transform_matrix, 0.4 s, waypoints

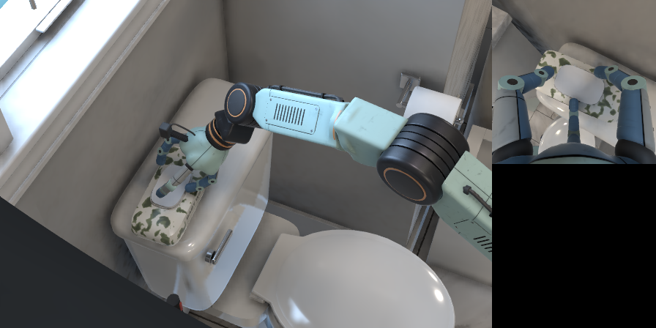R 472 -591 870, 62 -17 -77, -61 -72 -33, 69, tips 0 -43 146, 37 22 147, -37 21 146. Camera 596 293 2077, -18 -57 -80, -94 34 -4
matrix: 0.496 -0.613 0.615 0.472 -0.673 -0.719 -0.174 -0.591 0.549 -0.328 -0.769 0.870; gripper: 0.069; thumb: 0.000 -0.043 0.146; index: 0.037 0.022 0.147; middle: -0.037 0.021 0.146

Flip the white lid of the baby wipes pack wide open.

matrix: 0.494 -0.612 0.618 0.474 -0.673 -0.719 -0.175 -0.592 0.551 -0.329 -0.767 0.881; gripper: 0.070; middle: -0.037 0.022 0.147
